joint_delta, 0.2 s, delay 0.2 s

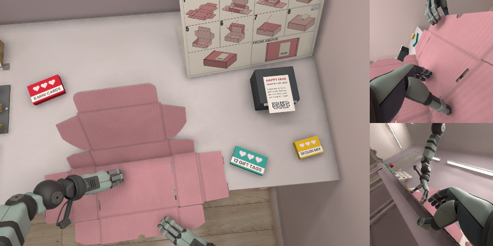R joints 66 47 41 107 -65 -4 -122, 425 -77 807, 52 64 -56, 36 43 83, 44, tips 13 11 105, 18 68 105, 3 68 105, -10 69 102. L joints 113 3 -1 80 -38 -13 -72, 566 97 813, 19 1 -98, -17 98 -2, 81, tips 12 8 104, 17 -85 105, 4 -85 105, -10 -86 102. Torso joints 686. Base. Camera 471 -122 1785, 26 -2 -97, -6 -100 1

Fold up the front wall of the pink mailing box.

R653550490600664576542499t500500500i500500500m500500500r500499500 L483495500486510495503498t501497501i503500500m499498500r500500500 T498 B500500500
